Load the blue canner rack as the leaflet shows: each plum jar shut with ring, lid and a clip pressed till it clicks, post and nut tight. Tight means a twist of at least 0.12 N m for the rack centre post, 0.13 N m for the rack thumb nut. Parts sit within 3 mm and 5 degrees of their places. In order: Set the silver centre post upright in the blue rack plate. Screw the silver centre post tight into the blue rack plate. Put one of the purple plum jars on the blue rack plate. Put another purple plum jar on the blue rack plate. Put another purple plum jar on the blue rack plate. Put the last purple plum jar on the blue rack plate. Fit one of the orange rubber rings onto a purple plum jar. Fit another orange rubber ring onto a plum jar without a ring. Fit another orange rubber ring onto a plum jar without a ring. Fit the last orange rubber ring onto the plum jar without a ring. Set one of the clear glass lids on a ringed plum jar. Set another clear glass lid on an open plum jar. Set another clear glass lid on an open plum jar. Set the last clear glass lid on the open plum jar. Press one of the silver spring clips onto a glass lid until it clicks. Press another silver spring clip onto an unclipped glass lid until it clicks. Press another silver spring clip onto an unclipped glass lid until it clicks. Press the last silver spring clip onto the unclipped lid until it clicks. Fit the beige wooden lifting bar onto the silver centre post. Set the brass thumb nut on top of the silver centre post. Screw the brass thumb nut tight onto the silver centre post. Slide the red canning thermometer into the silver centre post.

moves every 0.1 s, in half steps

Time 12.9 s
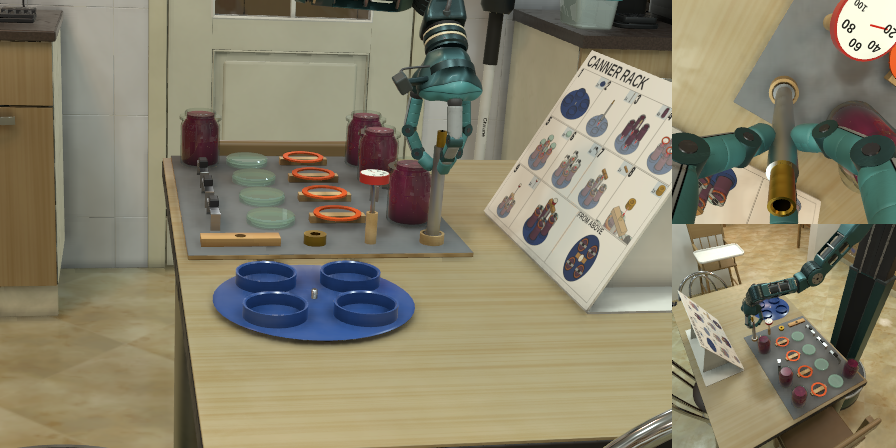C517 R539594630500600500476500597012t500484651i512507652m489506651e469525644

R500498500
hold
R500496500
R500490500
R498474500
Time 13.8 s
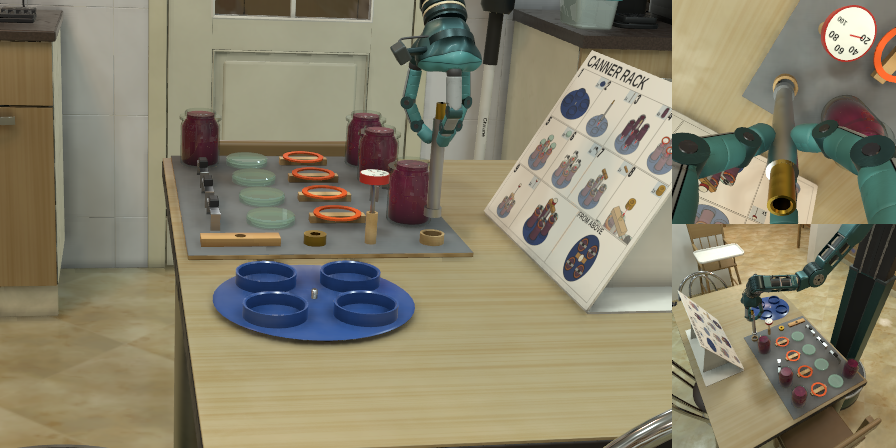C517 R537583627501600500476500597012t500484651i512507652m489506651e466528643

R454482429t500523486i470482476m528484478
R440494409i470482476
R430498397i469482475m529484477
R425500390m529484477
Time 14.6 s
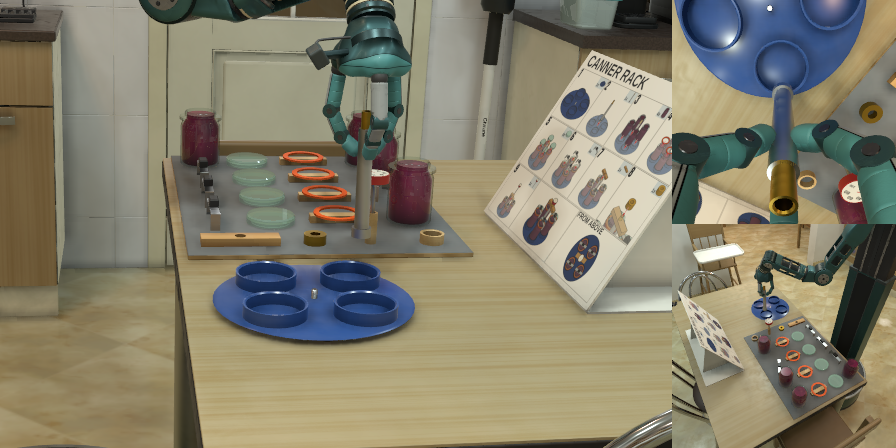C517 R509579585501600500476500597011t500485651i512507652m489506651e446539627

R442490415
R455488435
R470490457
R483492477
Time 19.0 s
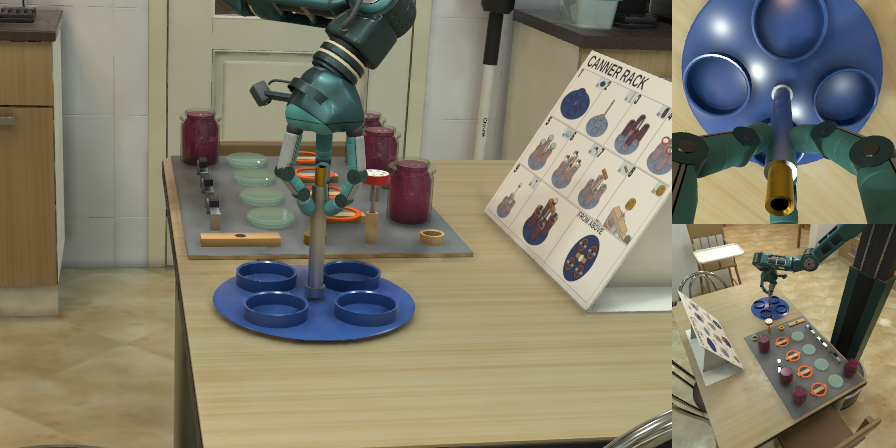C517 R498593569501600500591500542012t500483652i511506651m489506651e458526613

R501498504502582502500t501514493i482487487m517492490
R501498504502562502500t501514493i483487488m517492490
R501498504502540500500i484488489m516493491
R499498506500518500500t501513493i485488489m515493491
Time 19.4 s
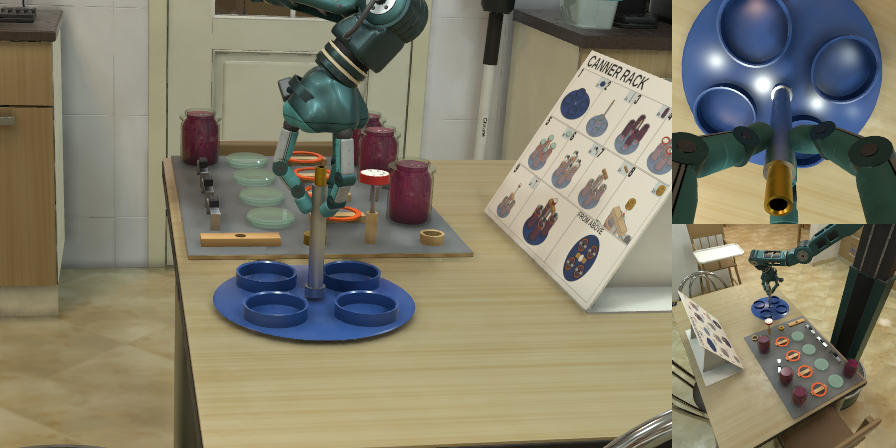C517 R498593569500600500600500504012t500483652i511506651m489507652e463518606

R499498504500506500500t501513494i485488489m515493492
Rt501512494i485488489m515493492
Rt501513493i485488489m515493491
Rt500508496i491492494m509495495
Rt500501499i498499499m502499499
R501504504502502498500t500499500i501500500m499500500
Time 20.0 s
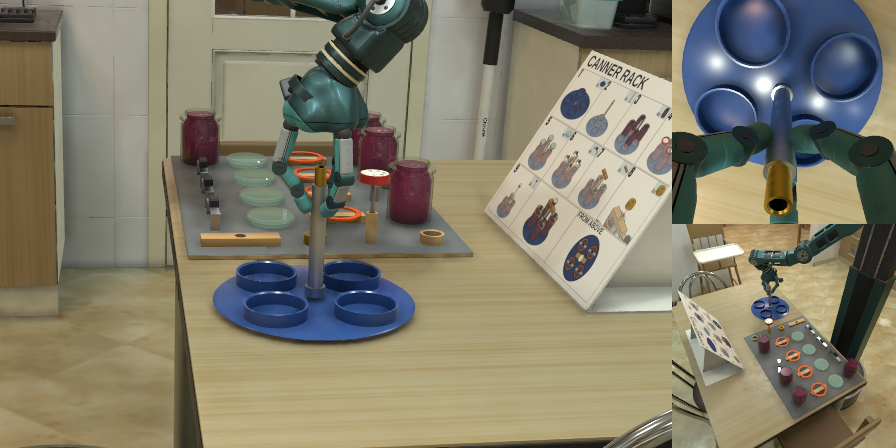C517 R498593569500600499600500502013t500482652i511507652m488507652e463518606

R499520504503502493500t500499500i501501500m499501500
R497530505502494489500t500499500i502501500m499501500
R498520502501478494500t500498500i503502500m498501500
R500506500500456498500t500495500i507504500m495503499
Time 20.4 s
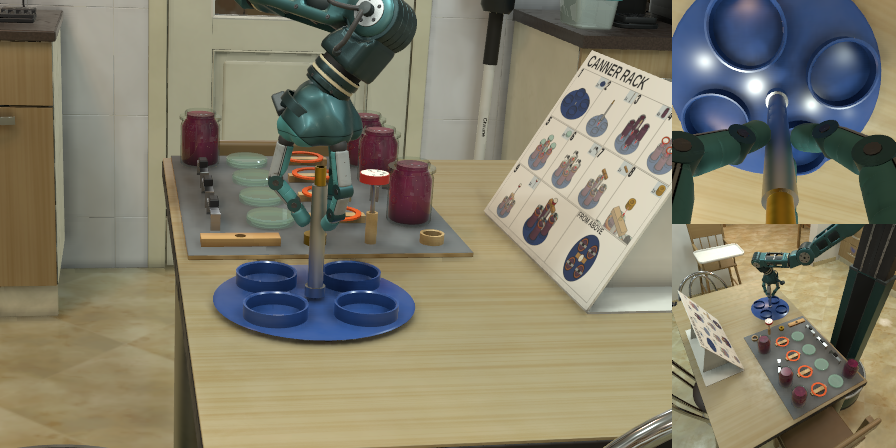C517 R498597569505600501600495509018t500480652i513508652m485509653e461520607

R502500498500432500500m494504499
R500500500500412500500t500498500i505503501m495503500
R500500502500398498500m498501501
R498500500500392498500
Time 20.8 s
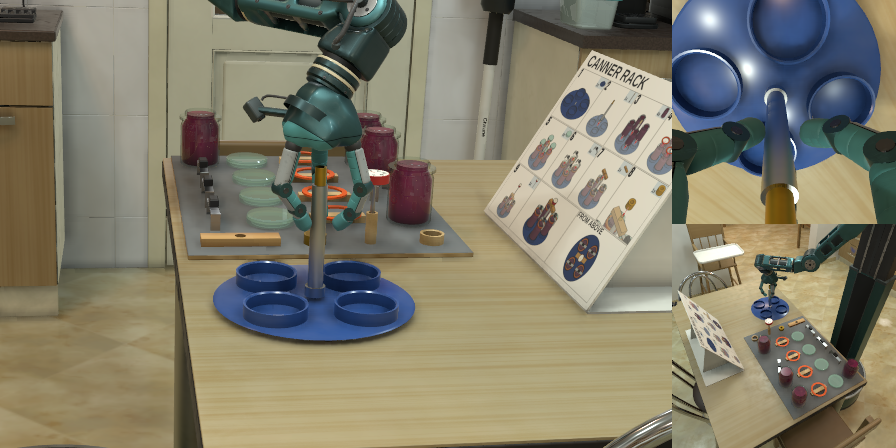C517 R498597569504600504576494564030t500476652i519511652m480512652e455528614

R498500500498390500500
R500500500498396500500
R500500500500414500500
R500500500500440498500
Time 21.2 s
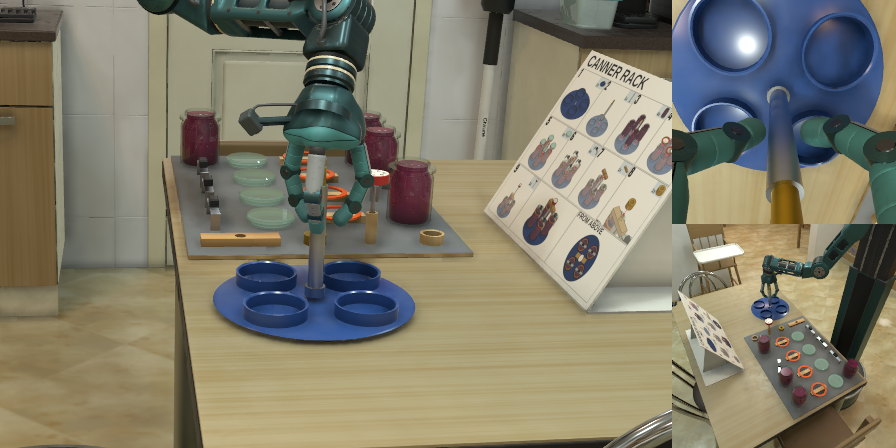C517 R498597569500600506512494599029t500476652i519511652m480511653e445535620

R500500500498472498500
hold
R500500500500500500500
hold
hold
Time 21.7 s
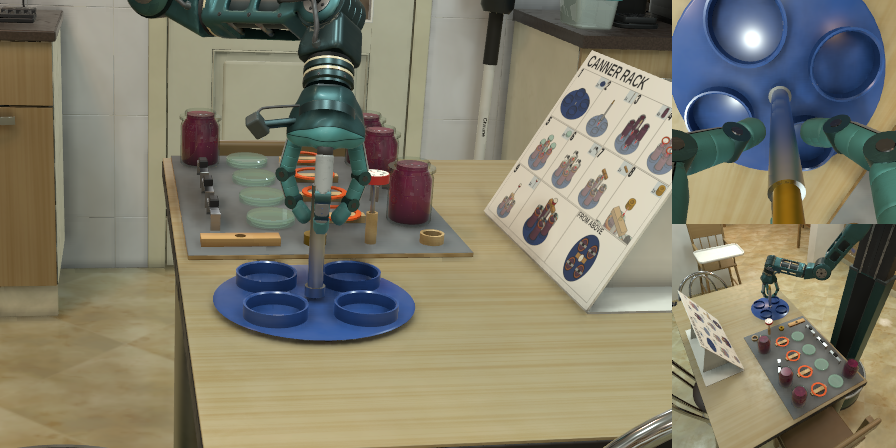C517 R498597569500600505499495600029t500476652i519511652m480511653e443536621

Rt500504500i496498500m504498500
R498500500500502500500m505497500
R498500500500506500500t500504500i496498500
R500500502500510500500t500504501i496498500m504497500
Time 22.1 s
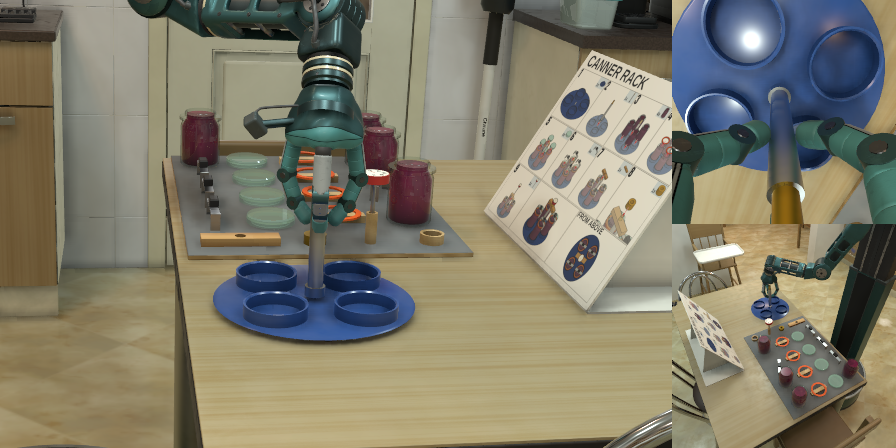C517 R498597569500600505503495600020t500481652i516509652m485509653e443536621

R500500502500522500500t500504501i497498500
R500500500500536500500t500500499i499500500m501499500
R500500500502556500500t500508495i490494494m510494494
R500502502502576500500t500515492i481489488m518489488
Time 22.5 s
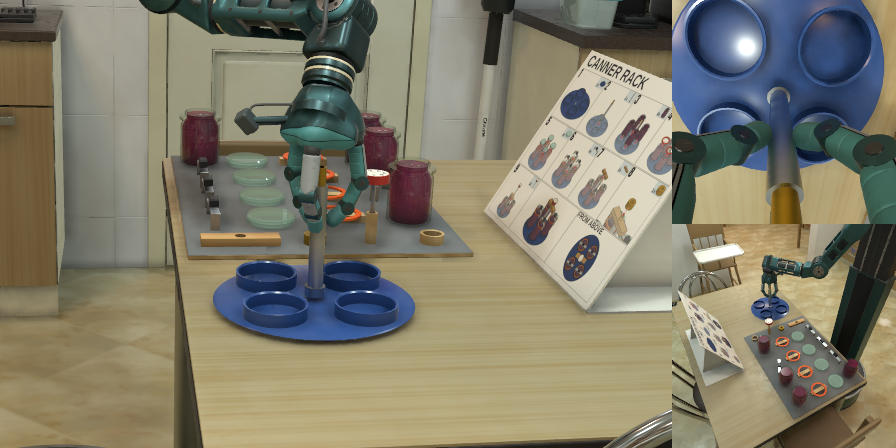C517 R498597569502600505535494593014t500482652i513508652m489506651e447534619

R500500502500590502500t500518491i479488486m520488486
R500498502500600502500t500521489i476486483m522487484
R501498504500604502500t500522488i475485482m522487484
R499498504500604500500i476486482
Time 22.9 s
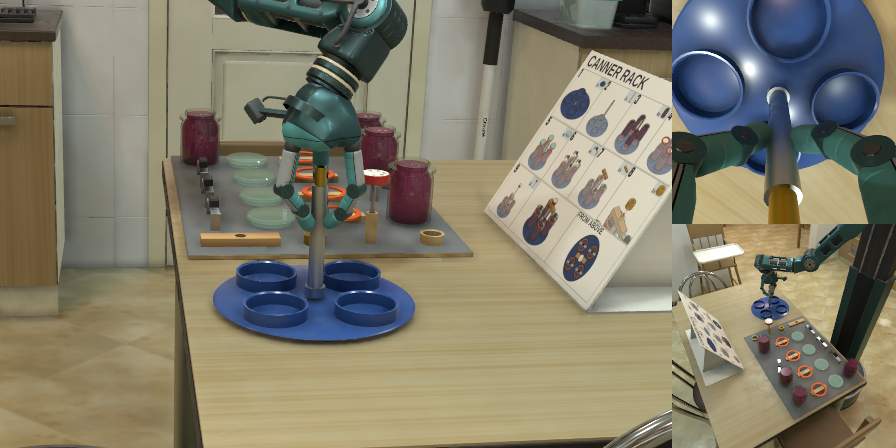C517 R498597569505600502589495545011t500482652i511507651m491505650e456527613

R499498506502604500500i477486483m521488484
R499498506502604500500
R499498506502604500500i480487485m521487484
R499498506502604500500
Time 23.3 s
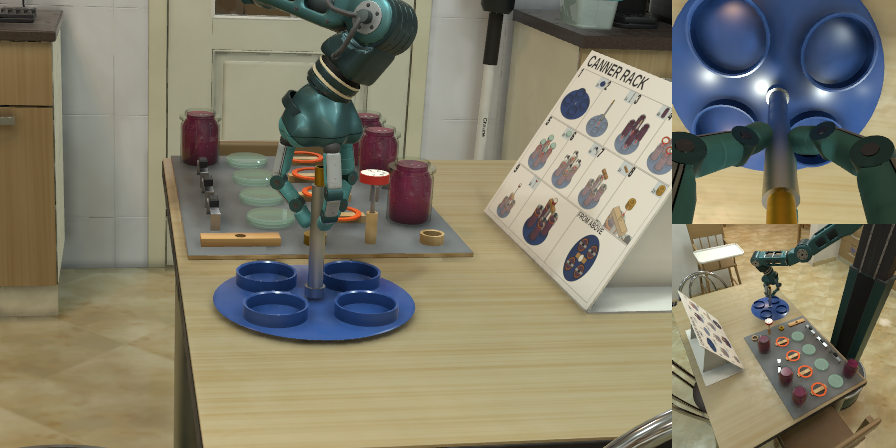C517 R498597569505600497595495470011t500482652i510506650m490506650e462518604

R499498506504604499500
R499498506504604499500i480487485m521486484
R501498506502604498500i480487485m521486484
R501498506502604498500i480487485m521486484
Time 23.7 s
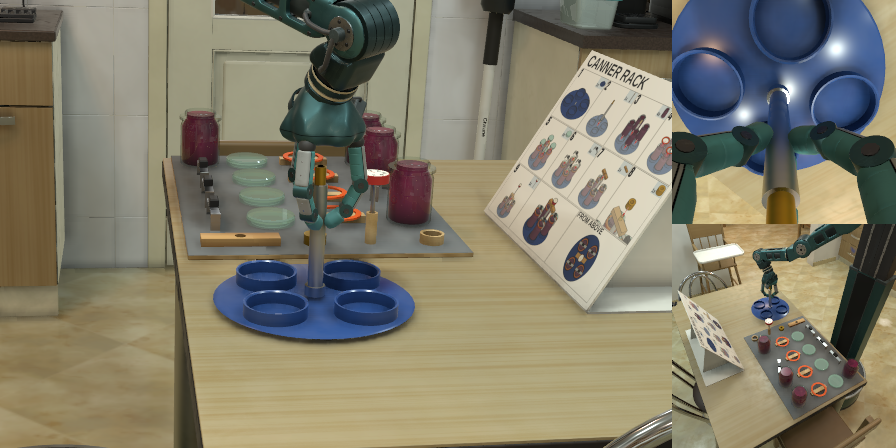C517 R497597569501600495548495412011t500482652i511506650m490506650e461515598

R503496506502604498500i480487486m521486484
R503498504500606498500i480487486m521485484
R504498501499606496500i480487485m521485484
R504496501499606496500t500521488i481487485m520485484
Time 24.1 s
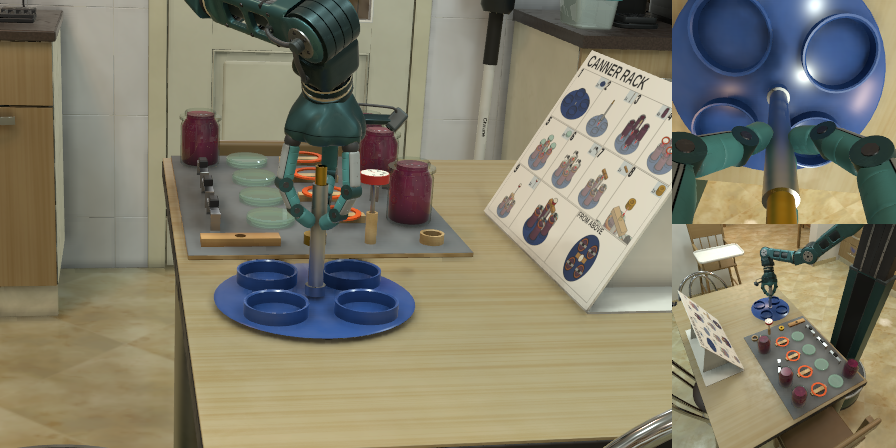C517 R497598569497600495473495404011t500482652i511506651m490506650e451523601

R506496501499606496500i481487485m520485484
R506498501497604496500t500521489i481487486m520485485
R506496499497604496500i481486486m521485484
R508496499498606498500t500521488i480486485m521484483
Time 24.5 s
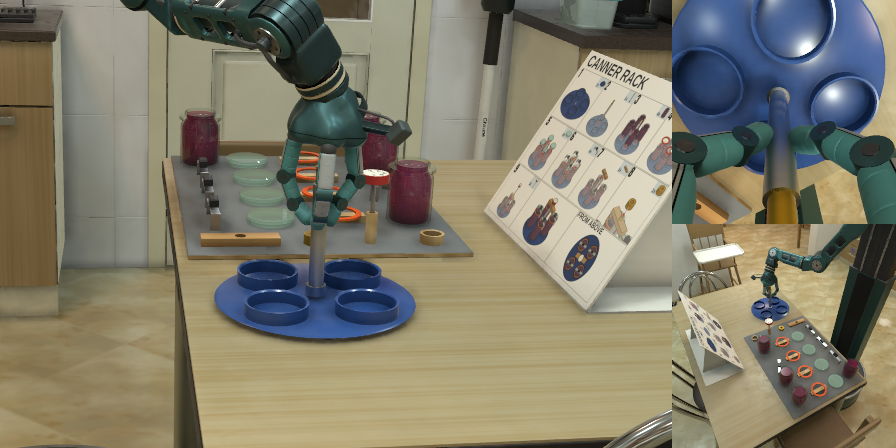C517 R497598570494600499413494450011t500482652i511506651m490506650e442532609

R508496499498606498500i480486485m521484483
R508496497496604499500i481486485m520484483
R508496497495594497500i481486485m520484483
R507496495495580497500i480486485m521483483
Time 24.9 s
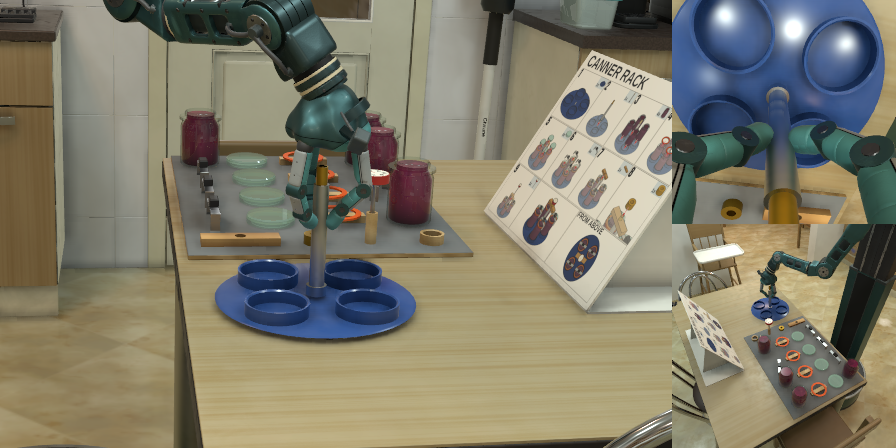C517 R497598570494600503402494520011t500483651i511506651m490506650e437537617

R509496494496562499500i480485485m521483483
R509496492496544499500t500522488i479485484m521483482
R507496493496524499500i479485484m521483482
Ri480485484m521483482
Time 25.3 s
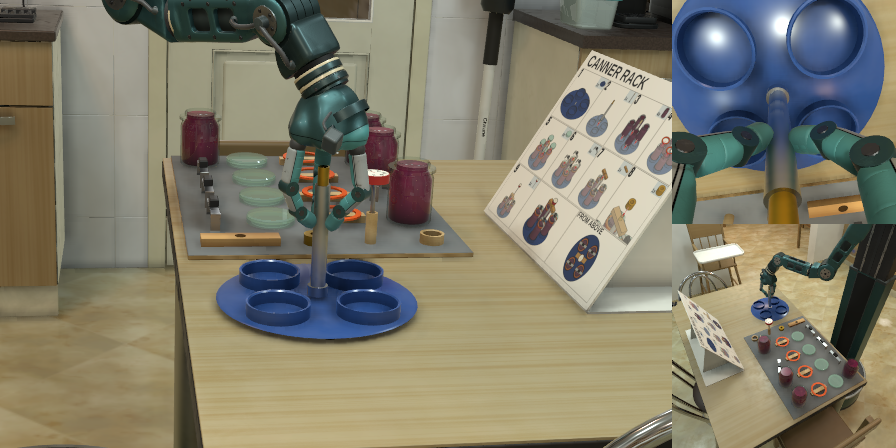C517 R497598570495600504411494546011t500483651i511506651m490506650e436538620

Ri480485485m521483483
Ri480485485m521483483
Rt500517491i485488489m517487488
R505496493498502498500t500506498i494496497m506495497
R505496493498500498500t500499500i501500500m499500500
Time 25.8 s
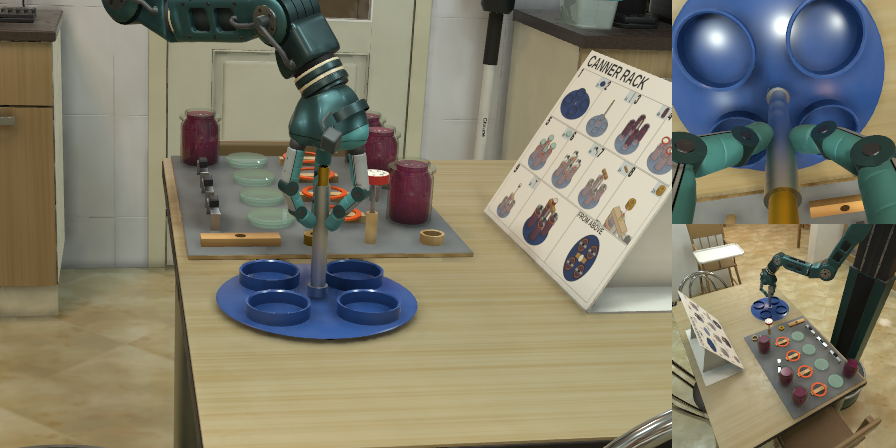C517 R497598570495600504412494547013t500482652i512507651m489506651e436538620

R505496493498484498500t500499500
R505496493498462500500t500498499i501501499m499501499
R503498495498438500500t500498499i501501499m499501499
R501498496498420498500t500497500i502501499m498501499
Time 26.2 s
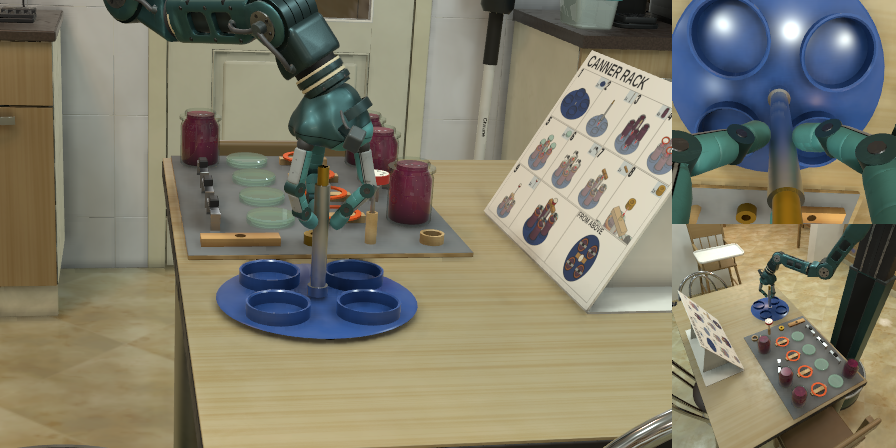C517 R498597570494600501401494515019t500480651i514508651m486508651e436538618

R500498498500404498500t500499500
R500500498500394500500
R502500498500390500500i503501500m498501500
R502500500502390500500t500499501i504502501m496502501
